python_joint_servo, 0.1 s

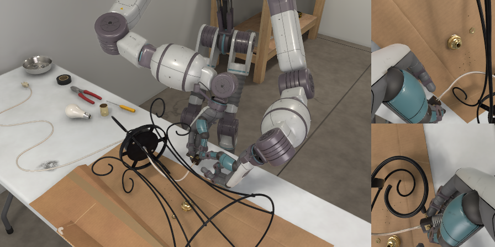R joints 88 8 -99 94 -139 91 57, 677 155 821, 80 22 -55, -36 -57 -74, 19, tips 14 38 152, 31 75 153, 6 81 155. L joints 50 24 -9 75 70 -102 82, 726 202 842, -24 -95 -18, -19 -13 97, 16, tips 21 -33 153, 23 -84 154, 9 -54 93. Torso joints 494. Camera 1541 467 1667, -73 -30 -61, -38 92 0
right.servo_j([1.539, 0.137, -1.721, 1.634, -2.430, 1.590, 0.997])
right.gripper.move(0.019)
right.move_thumb(0.014, 0.038, 0.152)
right.move_index(0.031, 0.075, 0.153)
right.move_middle(0.006, 0.081, 0.155)
left.servo_j([0.877, 0.418, -0.152, 1.305, 1.222, -1.783, 1.432])
left.gripper.move(0.016)
left.move_thumb(0.021, -0.033, 0.153)
left.move_index(0.023, -0.084, 0.154)
left.move_middle(0.009, -0.054, 0.093)
torso.move(0.494)

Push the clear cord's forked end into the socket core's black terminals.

right.servo_j([1.527, 0.079, -1.645, 1.496, -2.295, 1.609, 0.961])
right.gripper.move(0.004)
right.move_thumb(0.021, 0.061, 0.144)
right.move_index(0.030, 0.063, 0.149)
right.move_middle(0.006, 0.070, 0.151)
left.servo_j([0.894, 0.493, -0.176, 1.280, 1.296, -1.781, 1.410])
left.move_index(0.022, -0.084, 0.154)
